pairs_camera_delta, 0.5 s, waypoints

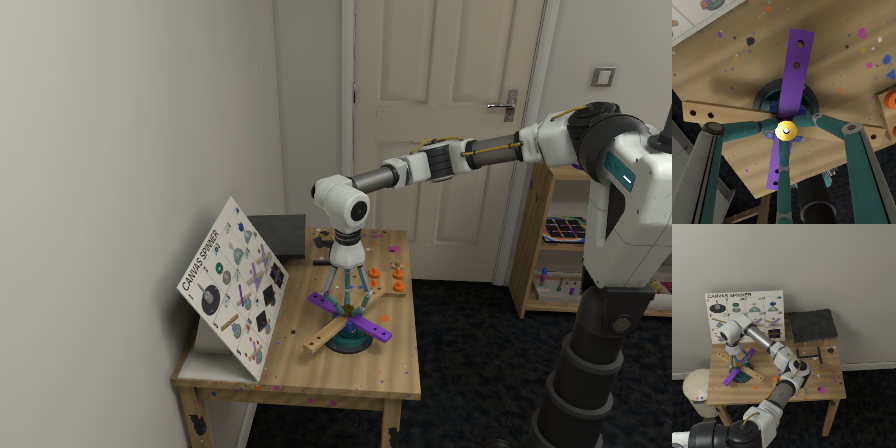R 28 211 1256, 1 87 50, 88 -24 41, 22, tips 0 -14 199, 17 10 199, -15 9 199. Base. Camera 900, 0 -87 -50

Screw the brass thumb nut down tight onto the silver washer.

position x=-1 y=-2 z=+2 rotation rx=+0.3 ry=+28.1 rz=+16.2 grip=-15 thumb thumb_x=+0 thumb_y=+20 thumb_z=-8 index index_x=-28 index_y=-16 index_z=-12 middle middle_x=+29 middle_y=-14 middle_z=-13 | base forward=+0 left=+0 turn_left=+0.0
